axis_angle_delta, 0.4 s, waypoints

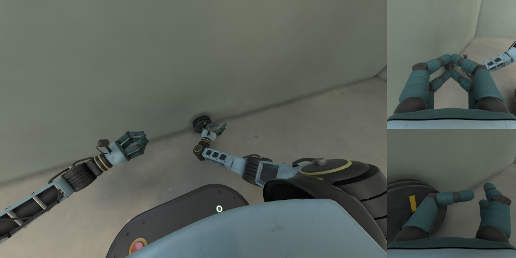R 559 -349 88, 69 -73 0, -73 -69 1, 25, tips 18 25 104, 19 66 131, -19 66 131, -19 -90 117. L 460 48 287, 37 -93 -5, -93 -37 1, 0, tips 19 5 130, 19 -8 130, -19 -7 130, -19 6 130. Base. Head -22 52. Camera 121 -28 711, 57 -23 -79, -38 -93 0

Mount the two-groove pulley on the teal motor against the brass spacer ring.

right position: -0.1 -0.4 0.2; rotation: 0.68 -0.40 0.62 0.2; thumb: 0.0 0.0 0.1; index: 0.0 -0.1 0.0; middle: 0.0 -0.1 0.0; ring: 0.0 -0.4 -0.4
left position: 0.0 0.0 0.0; gripper: 0.0; thumb: 0.0 -0.1 -0.1; index: 0.0 0.4 -0.1; middle: 0.0 0.3 -0.1; ring: 0.0 -0.2 -0.1
base: 0.0 0.0 0.0
